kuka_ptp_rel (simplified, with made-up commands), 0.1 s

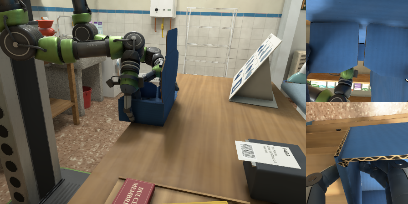R joints -23 5 90 -42 -104 -72, 486 -134 882, 10 -3 -99, -1 100 -3, 5, tips 0 -14 144, 12 9 143, -12 8 144. L joints 11 -1 80 75 -58 162, 506 89 917, -1 -91 -42, 100 -2 2, 126, tips 0 90 136, 12 -78 145, -12 -80 143. Torso joints 740. Base. Camera 715 -779 1206, -23 90 -37, 97 25 3

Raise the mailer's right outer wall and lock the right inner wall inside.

R: PTP_REL {A1 0.10, A2 -0.12, A3 0.35, A4 0.15, A5 0.15, A6 -0.01}
R: GRIP(0.2)
